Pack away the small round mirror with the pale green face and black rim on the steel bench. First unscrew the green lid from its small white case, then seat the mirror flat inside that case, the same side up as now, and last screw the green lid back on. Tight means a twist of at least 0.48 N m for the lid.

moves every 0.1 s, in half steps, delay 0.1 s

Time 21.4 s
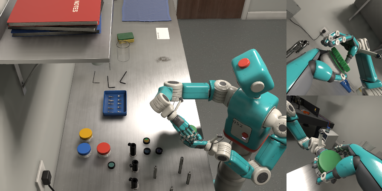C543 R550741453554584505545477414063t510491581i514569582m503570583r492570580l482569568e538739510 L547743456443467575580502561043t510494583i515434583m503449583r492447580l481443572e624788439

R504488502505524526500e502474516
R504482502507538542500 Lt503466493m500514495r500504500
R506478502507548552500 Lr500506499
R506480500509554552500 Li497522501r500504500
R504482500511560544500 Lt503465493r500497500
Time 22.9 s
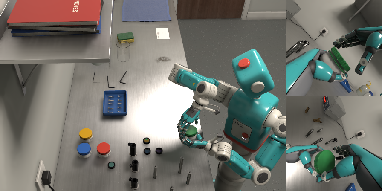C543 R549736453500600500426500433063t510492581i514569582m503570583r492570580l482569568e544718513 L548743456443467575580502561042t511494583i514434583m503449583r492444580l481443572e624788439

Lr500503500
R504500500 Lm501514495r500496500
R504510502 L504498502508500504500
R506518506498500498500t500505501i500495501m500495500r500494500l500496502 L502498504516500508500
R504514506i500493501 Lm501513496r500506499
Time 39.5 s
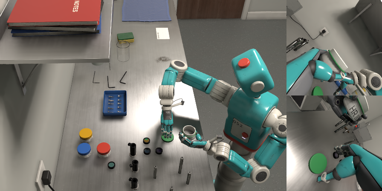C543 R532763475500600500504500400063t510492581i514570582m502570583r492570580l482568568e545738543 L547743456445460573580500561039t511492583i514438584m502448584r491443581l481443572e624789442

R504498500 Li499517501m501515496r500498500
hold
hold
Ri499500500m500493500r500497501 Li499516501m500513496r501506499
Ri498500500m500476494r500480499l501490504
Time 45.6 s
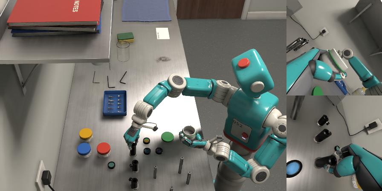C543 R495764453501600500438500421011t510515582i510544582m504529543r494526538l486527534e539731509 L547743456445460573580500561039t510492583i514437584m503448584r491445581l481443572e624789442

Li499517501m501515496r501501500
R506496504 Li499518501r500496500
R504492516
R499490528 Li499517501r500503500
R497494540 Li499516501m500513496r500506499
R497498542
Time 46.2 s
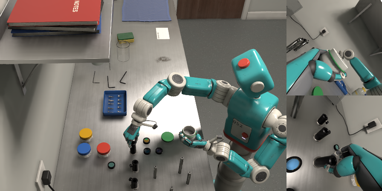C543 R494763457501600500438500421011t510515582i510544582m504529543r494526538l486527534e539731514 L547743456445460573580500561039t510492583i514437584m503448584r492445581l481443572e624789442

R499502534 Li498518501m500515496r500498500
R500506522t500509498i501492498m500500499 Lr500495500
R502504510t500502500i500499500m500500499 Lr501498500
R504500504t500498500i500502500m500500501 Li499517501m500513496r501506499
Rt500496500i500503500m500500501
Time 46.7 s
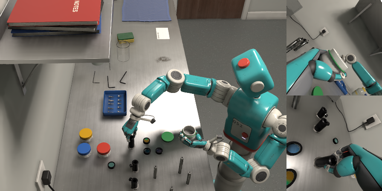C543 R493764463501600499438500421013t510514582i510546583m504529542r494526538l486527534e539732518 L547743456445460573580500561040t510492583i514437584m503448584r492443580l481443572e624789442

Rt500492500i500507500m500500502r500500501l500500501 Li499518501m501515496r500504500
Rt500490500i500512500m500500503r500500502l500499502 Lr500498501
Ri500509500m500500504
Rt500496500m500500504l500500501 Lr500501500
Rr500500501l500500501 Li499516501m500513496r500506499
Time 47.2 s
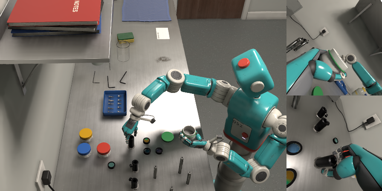C543 R493764463501600499438500421029t510504582i509557583m504528546r494526540l486526536e539732518 L547743456445460573580500561039t510492583i514438584m503448584r492444581l481443572e624789442

Rm500500502r500500501
Rr500500503l500500503 Li499518501m500515496r500499500
Lr500496500
Rl500500501
Rl501500501 Li500516501m501513496r501506499
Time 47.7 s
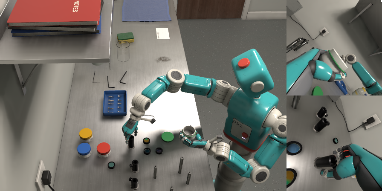C543 R493764463501600500438500421030t510503582i509558583m504528549r494526543l486526539e539732518 L547743456445460573580500561039t510492583i513437584m502448584r491443580l481443572e624789442

Lr501506500
R506496500 Li500518501m501515496r500504500
R504478500 Lr500498500
R502454498498504500500t500497500i500504500
R496450488488518498500t500489499i501512499e508478478 Lr501500500
R490460478478534496500 Li499516501m501513496r501506500
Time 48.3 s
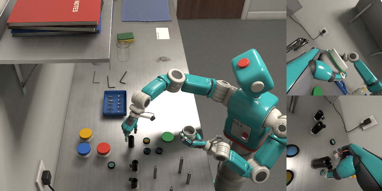C543 R492758462501600496434498424036t510500582i510563583m504528549r494526544l486526540e540729516 L547743456445460573580500561039t510492583i514438584m502448584r492444580l481443572e624789442

R485474472472546495500
R483486468468550493500 Li499517501m501515496r500501500
R485492466466550493500 Lr499496500
R485496468466550493500 Lr500498500
R485500468466550493500 Li498516501m500514496r500505499
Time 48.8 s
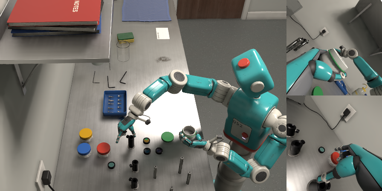C543 R487754453500596471411487457047t510492581i510570582m504528549r494526544l486526540e540727511 L547743456445460573580500561039t510492583i515437584m503448584r491444580l481443572e624789442

R487506468468552493500
R487512466468552493500e503520460 Li498517501m500515496r500503500
R487516468466552493500 Li499518501r500497500
R487524468466552493500
R489528468466550493500 Lr501500500
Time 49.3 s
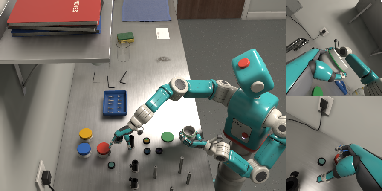C543 R481756444487584447401488505047t510492581i510570582m504528549r494526544l486526540e541730503 L547743456445460573580500561039t510492583i514437584m503448584r491444580l481443572e624789442

R493538472472542495500 Li499516501m500513496r501506500
R494544480480530496500
R496548490488516498500 Li499518501m501515496r500501500
R500548498 Lr500497500
R506534504500502500500
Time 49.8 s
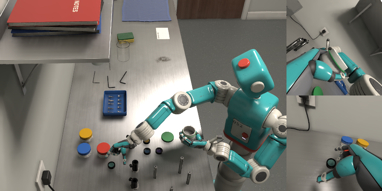C543 R477769437474574438406495533047t510492581i510570582m504528549r494526544l486526540e544740490 L547743456445460573580500561039t510492583i514437584m503448584r492445580l481443572e624789442

Lr500503500
Li499516501m500514496r500506499
hold
Li499518501m500515496r500498500
Lr500496500
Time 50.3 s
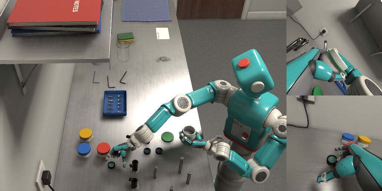C543 R477771438474574438406495534047t510492581i510570582m504528549r494526544l486526540e544741490 L547743456445460573580500561039t510492583i514438584m502448584r491446580l481443572e624789442

Lr501498500
Li499516501m501513496r501506500
hold
Li499518501m501515496r500504500
Lr500498500
Lr500496500
Lr500501500
Li499516501m501513496r500506499
hold
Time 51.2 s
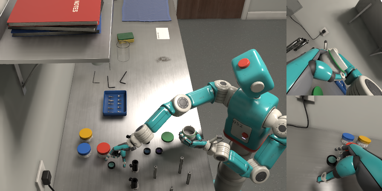C543 R477771438474574438406495534047t510492581i510570582m504528549r494526544l486526540e544741490 L547743456445460573580500561039t510492583i514437584m503448584r491445580l481443572e624789442

Li499518501m501515496r500501500
Lr500496500
hold
Li499516501m500513496r501504500
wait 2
Li499518501m501515496r500499500
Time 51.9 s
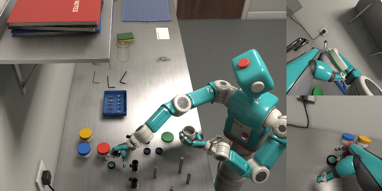C543 R477771438474574438406495534047t510492581i510570582m504528549r494526544l486526540e544741490 L547743456445460573580500561039t510492583i514438584m502448584r492446580l481443572e624789442

hold
hold
Li499518501r500503500
hold
hold
Lr500499500
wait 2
Li499517501m500513496r501505499
hold
Li499518501m500515496r500501500
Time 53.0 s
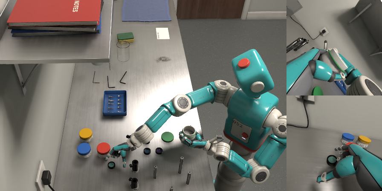C543 R477771438474574438406495534047t510492581i510570582m504528549r494526544l486526540e544741490 L547743456445460573580500561039t510492583i514437584m503448584r492446580l481443572e624789442

Lr500497500
hold
Lr500502500
Li499516501m501513496r501506500
hold
Li500518501m501515496r500499500
Lr500497500
Lr500499500
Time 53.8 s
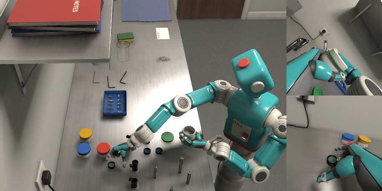C543 R477771438474574438406495534047t510492581i510570582m504528549r494526544l486526540e544741490 L547743456445460573580500561039t510492583i514438584m502448584r492445581l481443572e624789442

Li499516501m501514496r500506499
hold
Li499517501m501515496r500501500
Li499518501r500496500
hold
Li498516501m500514496r501504500
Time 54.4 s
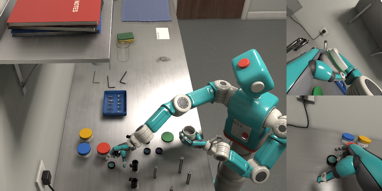C543 R477771438474574438406495534047t510492581i510570582m504528549r494526544l486526540e544741490 L547743456445460573580500561039t510492583i515437584m503448584r491444580l481443572e624789442

hold
hold
Li499518501m501515496r500498500
hold
Lr500499500
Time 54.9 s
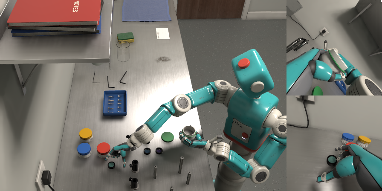C543 R477771438474574438406495534047t510492581i510570582m504528549r494526544l486526540e544741490 L547743456445460573580500561039t510492583i514437584m503448584r492445581l481443572e624789442

Li499516501m500514496r500506499
hold
Li499518501m500515496r500501500
Lr500495500
hold
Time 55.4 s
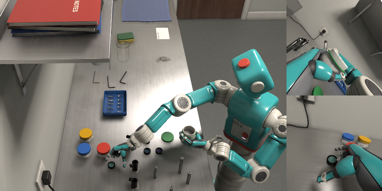C543 R477771438474574438406495534047t510492581i510570582m504528549r494526544l486526540e544741490 L547743456445460573580500561039t510492583i514437584m503448584r491445580l481443572e624789442

Li499516501m501514496r501504500
hold
hold
Li499518501m500515496r500499500
hold
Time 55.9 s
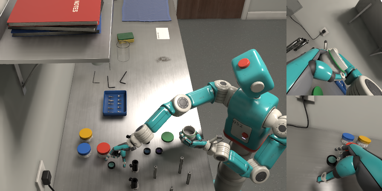C543 R477771438474574438406495534047t510492581i510570582m504528549r494526544l486526540e544741490 L547743456445460573580500561039t510492583i514438584m503448584r492446580l481443572e624789442

hold
Li499518501r500503500
R508500504
R508508504498498498500
R508516504 Lr500499500
R508520506498498498500
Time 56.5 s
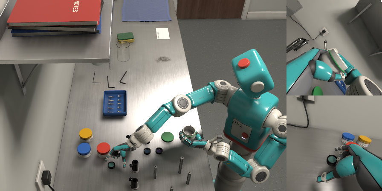C543 R477771437475574438406496533047t510492581i510570582m504528549r494526544l486526540e544742490 L547743456445460573580500561039t510492583i514437584m503448584r491446581l481443572e624789442

R510518504
R510510504 Li499517501m501514496r501505499
hold
Li499518501m501515496r500501500
Rt500508501i499492501 Lr500497500
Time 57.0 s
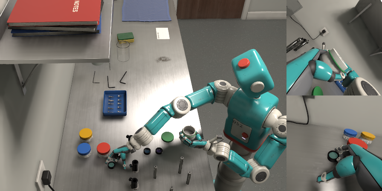C543 R477775438476574437405497533047t510492581i510570582m504528549r494526544l486526540e544744490 L547743456445460573580500561039t510492583i514437584m503448584r492446580l481443572e624789442

Ri499491501
Ri500492501 Lt503467492r500502500
Rt500505500i500494500 Li498516501m500514496r501506500
Ri500495500
Rt500503500i500495500 Li498518501m500515496r500499500
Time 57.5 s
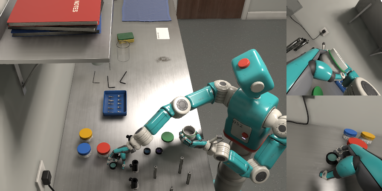C543 R477775438476574437406497533033t510501582i510560583m504528549r494526544l486526540e544744490 L547743456445460573580500561039t511492583i514437584m503448584r491445580l481443572e624789442

Rt500504500i500495500 Lr500495500
Rt500504500i500495500
Rt500504500i500495500 Lt501467492i499517501m500513496r501506499
Rt500504500i500495500 Lr500506499
Rt500504500i500495500
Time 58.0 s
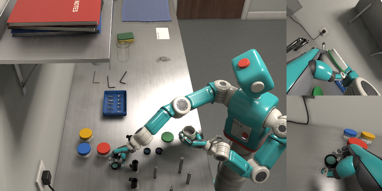C543 R477775438476574437406497533024t510507582i510552583m504528549r494526544l486526540e544744490 L547743456445460573580500561039t511492583i513437584m503448584r492443580l481443572e624789442

Rt500504500i500495500 Li500518501m501515496r500498500
Rt500504500i500495500
Rt500501500i500498500 Lr500500501
Rt500506499i501494498l500500499 Lt501467492i499516501m501514496r500506500
Rt501512498i502489497m500500498r500500498l500500498
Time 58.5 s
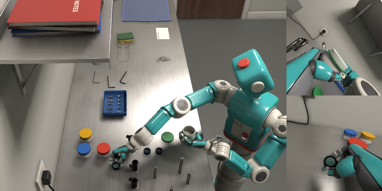C543 R477775438476574437406497533018t510510582i510547583m504528549r494526544l486526540e544744490 L547743456445460573580500561039t510492583i514438584m503448584r491444581l481443572e624789442

Rt501516497i502486496 Li499518501r500501500
Rt501515497m500500498r500500498l500500498 Lm500515496r500495500
Rt501515497i501486496m500500498r500500498
Rm500500498l500500498 Lt502467492i498516501m500514496r501504499
Rm500500498r500500498
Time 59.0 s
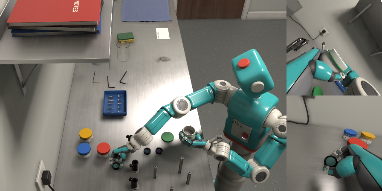C543 R477775438476574437406497533016t510511582i510546582m504528546r494526541l486526537e544744490 L547743456445460573580500561039t510492583i515437584m503448584r491442581l481443572e624789442

hold
Rm500500498r500500498l500500498 Li499518501m501515495r500499500
R508492504
R510468506
R514444506500498500500 Lr500504500
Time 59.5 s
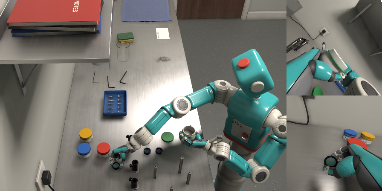C543 R477774438476574437406497533016t510511582i510546582m504528543r494526538l486526534e544744490 L547743456445460573580500561039t510492583i514437584m503448584r491444580l481443572e624789442

R520432508500496500500m500501499r500501499l500501500
R528430509500490500500
R550430513500476500500 Lr500498500
R574430520500462500500
R594430524500450502500
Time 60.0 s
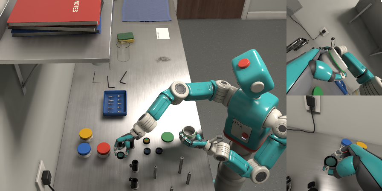C543 R484757439484574435402497521016t510511582i510546582m504529542r494527537l486527534e541732500 L547743456445460573580500561039t510492583i514437584m503448584r491444580l481443572e624789442

R604430524500442502500 Li499516501m500513496r501506499
R608430522500438500500
R610432520500438498500 Lt503467492i499518501m501515496r500502500
R610432518500438500500 Lr500497500
R610434520500438500500
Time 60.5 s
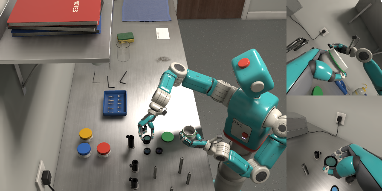C543 R511739445518574435404497471016t510511582i510546582m504529542r494527537l486527534e541726522 L547743456445460573580500561039t510492583i514437584m503448584r491445580l481443572e624789442

R614448520500436500500e507494526 Lr500501500
R620464523500436500500 Lt502467492i499516501m500514496r501506500
R622480523500438500500
R614494520502444498500 Li499518501m500515496r500501500
R584514514502460498500 Lr500497500
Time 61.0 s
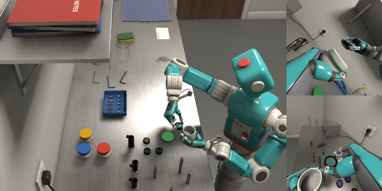C543 R543729452550574456437496423016t510511582i510546582m504529542r494527537l486527534e543726531 L547743457445460573580500561039t511492583i514438584m503448584r492446580l481443572e624789442

R550526507500476498500
R522520502 Lr500502500
R510508500500496500500 Li499516501m501514496r501506499
hold
R504498500 Li499518501m501515496r500499500
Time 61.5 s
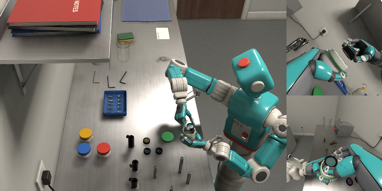C543 R549733453555574461446497416016t510511582i510546582m504529542r494527537l486527534e542728532 L547743456445460573580500561039t511492583i514438584m503448584r492446580l481443572e624789442

Lr500497500
Lr500499500
Li499516501m500514496r500506500
R502500498
R500500498 Li499518501m500515496r500502500
Lr500495500
hold
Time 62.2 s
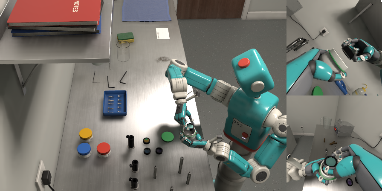C543 R549733453555574461446497416016t510511582i510546582m504529542r494527537l486527534e542728532 L547743456445460573580500561039t511492583i514437584m502448584r491446580l481443572e624789442

Lr501502500
Li499516501m501514496r501506499
R504504500
R504512500t500515496m500500499r499501500l500501499 Li499518501m501515496r500501500
R504518500 Lr500498500
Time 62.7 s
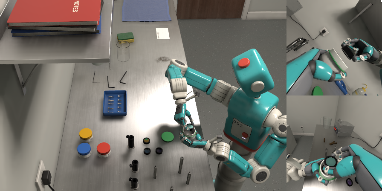C543 R549734453555574461446497416016t510511582i510546582m504529542r494527537l486527534e542728532 L547743456445460573580500561039t511492583i514438584m503448584r492445580l481443572e624789442

R504518500
R504512500t500507499i501493499 Lr500503500
Rt501500500i500499500m500500501r501499500l500499501 Li498516501m500514496r500506500
Rt501498500i500502500 Li498518501m500515496r500504500
Rt501496500i500504499 Lr500498500
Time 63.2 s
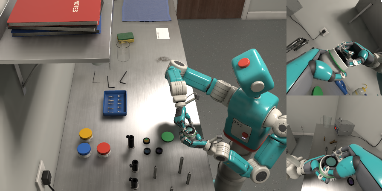C543 R549737453555574461446497416017t509511582i509547583m504529542r493528537l485528533e542730533 L547743456445460573580500561039t511492583i514437584m503447584r491446580l481443572e624789442

Rt500494500i500507500m500500502r500500501l500500501 Li499518501r500496500
Rt500493500m500500504r499501503l500500502 Lt501467492r501499500
Rm500500504r499500503 Li499517501m501513496r501506499
Rt499494500m500500504l501498502
R504490502t500501500i501500500r500500501l501499502 Li499518501m501515496r500503500
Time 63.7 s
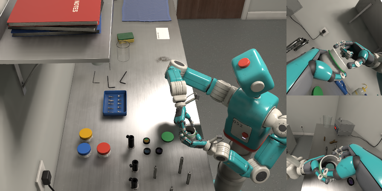C543 R549737453555574461446497416027t510505582i509554583m504529546r493527540l485527536e542730533 L547743456445460573580500561039t510492583i514437584m503448584r492444580l481443572e624789442

R504474502t500503500m500500502r500500501l501499502 Lr500498500
R504460500r500500501
R504456500r500500501l500500501 Lm500515495r500501500
R504466500r500500501l500500501 Lr500504500
Rr500500501
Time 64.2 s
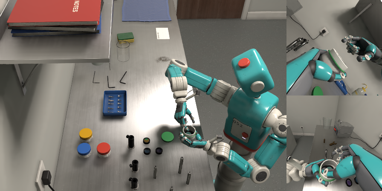C543 R549730453555574461446497416026t510506582i510554583m504529549r493527542l486525538e542727531 L547743456445460573580500561039t510492583i514437584m502448584r491444580l481443572e624789442

Rr500500501 Lr500502500
R504498500r500500501 Lr500499500
hold
Lr501501500
Rt500499500i500503500m500499503 Lr501504500
Rt500494501i502508501m499503515
Rt500489500i504512500m499516528 Lr500501500
Rt500488500i504511499m500532529 Lr500499500
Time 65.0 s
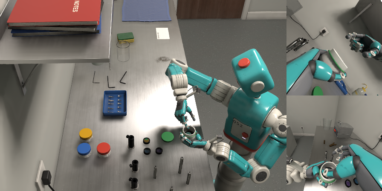C543 R549729453555574461446497416029t510505582i510558583m504528554r493527543l486525539e543727531 L547743456445460573580500561039t510492583i514437584m502448584r492445580l481443572e624789442

Rt500491499i504507499m501534519
Rm501525505 Lr500502500
Rm500514500 Lr500504500
hold
R500500504502498502500m500503500 Lr500499500
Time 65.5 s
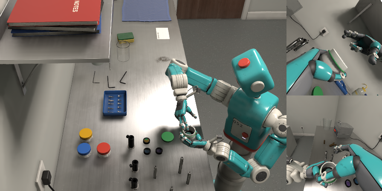C543 R549729453555574461446497416063t510492581i516568583m504568583r493527543l486525539e543727531 L547743456445460573580500561039t510492583i514437584m502448584r491446581l481443572e624789442

R486498524504490512500 Lr500496500
R467498547507480524500e504504514 Lr500499500
R449498567511472536500e506504518 Li499516501m501513496r501506499
R442506575513466542500
R453532567515464546500 Li499518501m501515496r500502500
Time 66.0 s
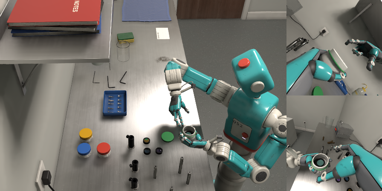C543 R542729462547583472457493410063t510492581i516568583m504570583r493527543l486525539e543728533 L547743457445460573580500561039t510492583i513437584m502448584r491445581l481443572e624789442

R467560549517462548500 Lr500496500
R479586532517462548500
R490600520515464544500 Lr500502500
R496600514511470538500 Li499516501m501514496r501506499
R498590510509478530500
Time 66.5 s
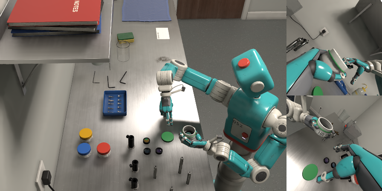C543 R532746474515599495492496400063t510492581i516568583m504570583r493527543l486525539e544734539 L547743456445460573580500561039t510492583i513437584m502448584r491443580l481443572e624789442

R500576506506486518500 Li499518501m501515496r501500500
R502566502 Lr500498500
R504558500502498502500 Lt502467492r500500501
R504550500 Lr500504500
R504530500
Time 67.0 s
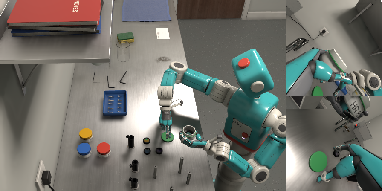C543 R531768476500600501504501400063t510492581i516568583m504570583r493527543l486525539e545741543 L547743456445460573580500561039t510492583i513437584m503447584r491444581l481443572e624789442

Li500518501r500502500
Lm501515495r500498500
hold
Lt503467492r500501500
R506504500 Li498516501m500514496r501506499
